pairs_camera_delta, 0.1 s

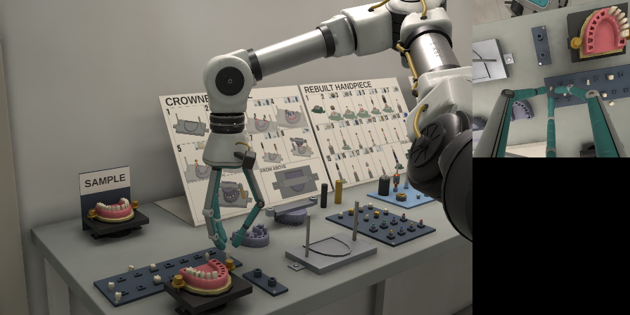R -17 151 917, -1 97 25, -100 -2 5, 17, tips 0 -15 199, 13 8 199, -13 7 199. Base. Camera 417, 1 -97 -25

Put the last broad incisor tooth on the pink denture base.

position x=+0 y=+7 z=+2 grip=-1 thumb thumb_x=+0 thumb_y=+0 thumb_z=+0 index index_x=+0 index_y=+0 index_z=+0 middle middle_x=+0 middle_y=+0 middle_z=+0 | base forward=+0 left=+0 turn_left=+0.0
